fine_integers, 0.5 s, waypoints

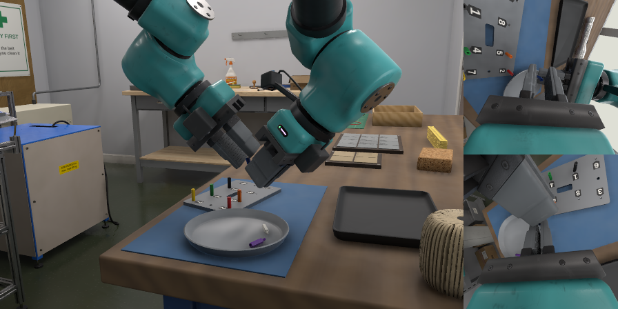R 717 -32 68, -13 67 -73, 98 0 -18, 5. L 728 7 93, 34 -59 -73, 13 -74 66, 19. Camera 249 -349 224, 77 60 -22, 62 -79 -2
71745,-3157,6829,-17956,-16679,-5103,483,72766,657,9298,24044,3097,3601,1887

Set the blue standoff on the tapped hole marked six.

71746,-3149,6834,-17954,-16678,-5103,0,72865,349,8990,24134,3098,3588,0
